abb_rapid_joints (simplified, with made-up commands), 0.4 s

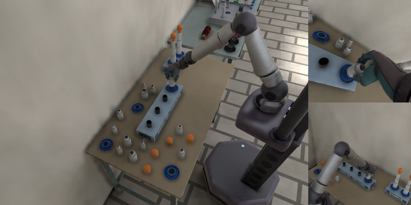R joints -3 39 3 101 -22 4 22, 618 62 902, -1 0 -100, 100 7 0, 32, tips 17 22 124, 25 70 125, 8 69 125, -11 43 56, -22 42 51. Torso joints 687. Base. Camera 15 886 1884, 44 -47 -77, -77 -64 -6
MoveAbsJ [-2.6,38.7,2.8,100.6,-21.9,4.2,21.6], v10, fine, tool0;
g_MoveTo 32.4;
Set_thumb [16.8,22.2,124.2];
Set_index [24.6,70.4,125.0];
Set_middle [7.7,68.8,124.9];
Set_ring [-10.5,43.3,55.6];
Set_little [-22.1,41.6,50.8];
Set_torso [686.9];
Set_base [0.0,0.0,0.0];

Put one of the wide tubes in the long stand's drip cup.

MoveAbsJ [-3.6,40.2,1.5,100.6,-21.8,2.6,21.9], v30, fine, tool0;
g_MoveTo 17.6;
Set_thumb [22.0,67.5,104.1];
Set_index [21.0,46.5,117.0];
Set_middle [5.7,47.0,115.6];
Set_ring [-10.8,43.6,55.3];
Set_little [-21.3,40.7,51.4];
